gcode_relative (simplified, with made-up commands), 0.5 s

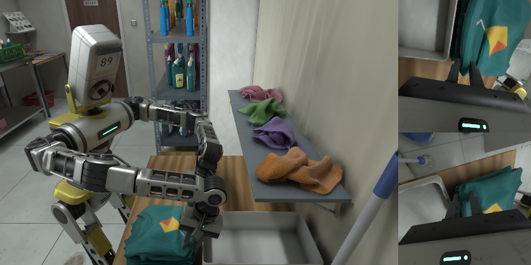R 547 -180 928, -28 -13 -95, -86 -41 31, 22. L 482 -44 929, -17 -35 -92, -86 -41 31, 22. Base. Camera 815 -645 1559, -41 80 -45, 89 45 -1

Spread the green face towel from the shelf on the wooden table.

T1 G91 G1 X11.0 Y5.3 Z14.6 A3.2 B-6.8 C-0.1 S22.2
T2 G91 G1 X11.6 Y5.5 Z14.9 A3.3 B-6.8 C-0.2 S22.1
